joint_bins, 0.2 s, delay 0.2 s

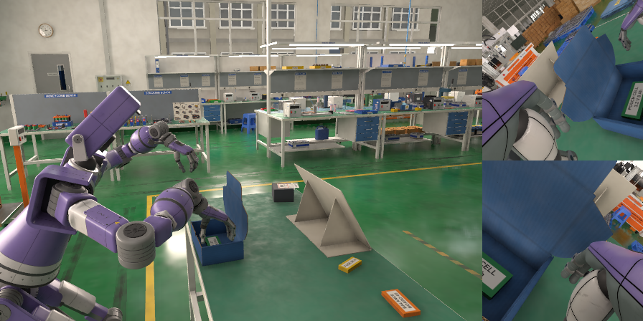R joints 103 54 -68 120 52 -79 57, 533 -160 127, 0 1 -100, 99 11 0, 82, tips 15 -2 124, 21 95 125, 4 96 125, -12 95 121. L joints 96 73 -34 121 88 -74 8, 486 246 275, 19 -3 -98, -79 59 -17, 25, tips 15 -26 124, 21 -67 125, 4 -67 125, -13 -67 122. Torso joints 346. Base. Camera 332 -1288 691, 25 94 -24, 97 -26 -2

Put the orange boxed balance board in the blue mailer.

128 119 130 91 139 143 93 218 128 128 128 128 128 128 128 128 128 128 128 128 128 128 128 128 128 128 128 68 128 128 128 128 128 128 128 128 128 128 128 128 128 128 128 128
